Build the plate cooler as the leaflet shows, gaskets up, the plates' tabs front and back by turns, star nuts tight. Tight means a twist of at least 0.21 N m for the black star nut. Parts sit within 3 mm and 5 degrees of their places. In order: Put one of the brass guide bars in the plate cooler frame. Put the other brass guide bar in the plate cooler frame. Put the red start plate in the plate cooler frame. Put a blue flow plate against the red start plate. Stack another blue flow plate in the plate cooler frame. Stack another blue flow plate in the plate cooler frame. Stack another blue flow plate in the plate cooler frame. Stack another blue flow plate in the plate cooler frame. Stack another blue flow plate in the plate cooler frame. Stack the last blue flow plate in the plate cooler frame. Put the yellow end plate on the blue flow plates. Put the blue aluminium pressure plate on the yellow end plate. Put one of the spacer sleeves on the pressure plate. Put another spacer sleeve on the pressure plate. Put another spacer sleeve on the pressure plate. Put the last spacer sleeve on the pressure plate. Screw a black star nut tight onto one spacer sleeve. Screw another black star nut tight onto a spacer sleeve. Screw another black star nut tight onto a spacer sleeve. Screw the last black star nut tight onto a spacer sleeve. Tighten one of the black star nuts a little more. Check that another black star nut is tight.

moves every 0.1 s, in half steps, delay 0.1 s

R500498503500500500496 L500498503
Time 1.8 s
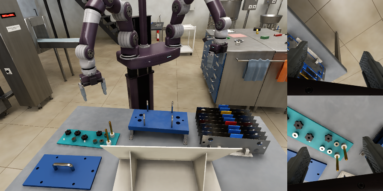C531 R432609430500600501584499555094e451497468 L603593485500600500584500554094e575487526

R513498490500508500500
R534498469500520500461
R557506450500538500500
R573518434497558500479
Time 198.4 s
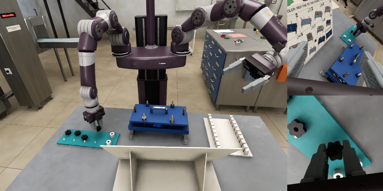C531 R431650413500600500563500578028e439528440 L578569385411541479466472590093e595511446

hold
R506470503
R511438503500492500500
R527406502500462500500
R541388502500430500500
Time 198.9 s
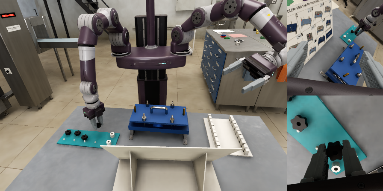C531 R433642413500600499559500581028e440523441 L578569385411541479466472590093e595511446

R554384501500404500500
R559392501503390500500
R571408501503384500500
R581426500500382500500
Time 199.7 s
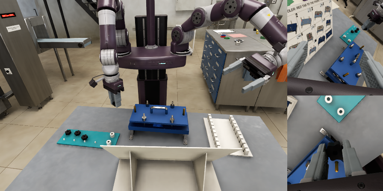C531 R464610412499600499421500562028e460496454 L578569385411541479466472590093e595511446

R626498497501394499500
R622504499500412497500
R595516500499446499500
R559528501499478499500
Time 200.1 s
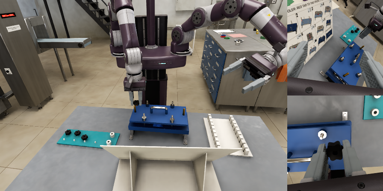C531 R488610412499600500400499498028e474498454 L578569385411541479466472590093e595511446

R527522502500494497500
R507508502
hold
hold
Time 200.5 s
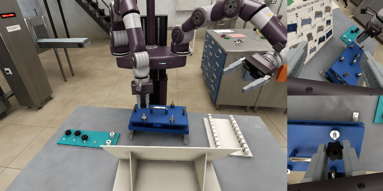C531 R494614411500600500400500493028e479501453 L578569385411541479466472590093e595511446

hold
hold
hold
R497498500
hold
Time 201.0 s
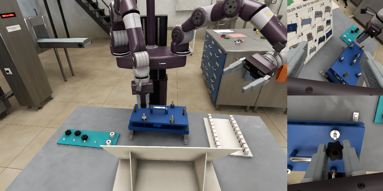C531 R494614412500600500400500493028e479501453 L578569385411541479466472590093e595511446

hold
hold
R499516501
R500534500
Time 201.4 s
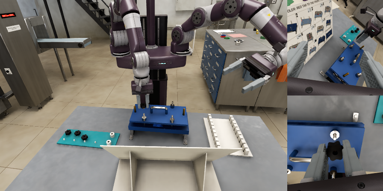C531 R494614411500600500400500493028e478501452 L578569385411541479466472590093e595511446

R500540500
R499534501
R499526501
R497520503
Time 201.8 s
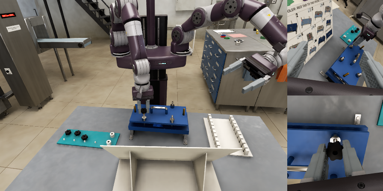C531 R494622411500600500400500493028e480507449 L578569385411541479466472590093e595511446

R499518504
R499520501
R499516501
R497512503
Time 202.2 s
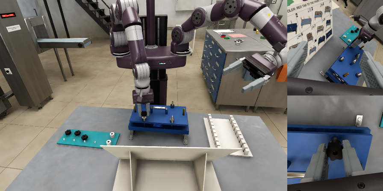C531 R494626411500600500400500493028e480510447 L578569385411541479466472590093e595511446

R499508501
R500506503
hold
hold
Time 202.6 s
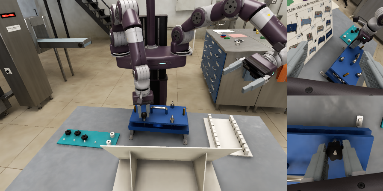C531 R494628411500600500400500493028e481511447 L578569385411541479466472590093e595511446

hold
R500502503499550499500
R500502503499598499500
R500502503499622499500
R500502503500624497500
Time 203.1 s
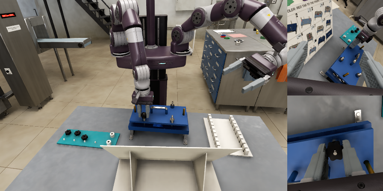C531 R494628411500600500401500515028e481511447 L578569385411541479466472590093e595511446

R500502503500624497500
R500502503500624497500
R500502503500624497500
R500502503499624496500
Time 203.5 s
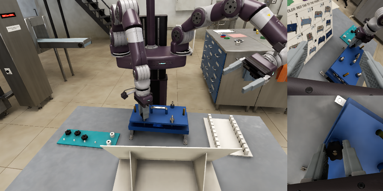C531 R494628411499600500458500591028e481511447 L578569385411541479466472590093e595511446

R500502503499626496500
R500502503499626496500
R500502503500624497500
R500502503500624497500
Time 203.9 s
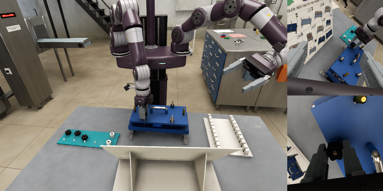C531 R494628411500600500544501590028e481511447 L578569385411541479466472590093e595511446

R501502501500624497500
R500500500499624496500
R500500500499624496500
R499500501499626496500
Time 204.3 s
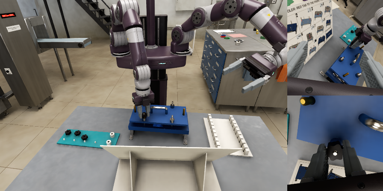C531 R494628411499600500597501523028e481511447 L578569385411541479466472590093e595511446

R499500501499624496500
R499500501499624496500
R499500501499624496500
R499500501499624496500
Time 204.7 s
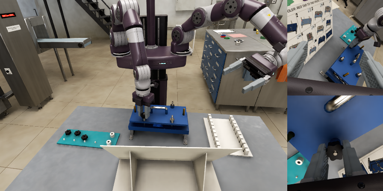C531 R494628411499600500579501438028e481511447 L578569385411541479466472590093e595511446

R499500501499624496500
R499500501499622496500
R499500501499622496500
R499500501499624496500
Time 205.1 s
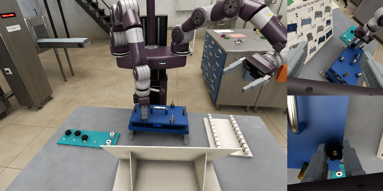C531 R494628411500600500502500400028e481512447 L578569385411541479466472590093e595511446

R499500501500624497500
R499500501500614497500
R499500501499574499500
hold
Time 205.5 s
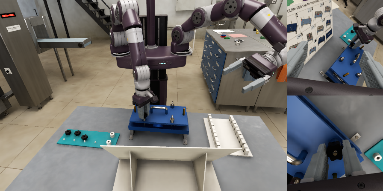C531 R494628411500600500431500427028e481511447 L578569385411541479466472590093e595511446

hold
R500500503499500499500
hold
R500500503499492499515
R500500503500452500511
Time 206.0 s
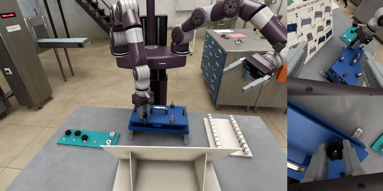C531 R494628411500600500417500444028e481511447 L578569385411541479466472590093e595511446

R499500501500406500500
R499498501500382500500
R497498503497378500500
R497498503497378500500
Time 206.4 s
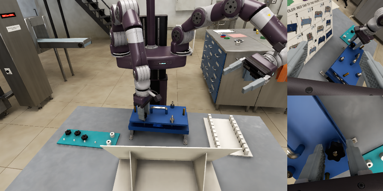C531 R494628411500600500458500409039e481512447 L578569385411541479466472590093e595511446

R497498503499380501500
R499498501500380503500
R499498501499378501500
R499498501500378500500
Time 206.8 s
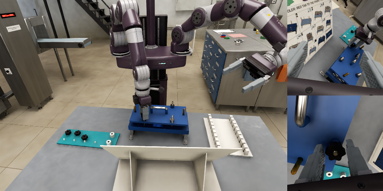C531 R494628411500600499542499409039e481511447 L578569385411541479466472590093e595511446

R497498503501380501500
R499498501500378503500
R499498501499378501500
R499498501499378501500
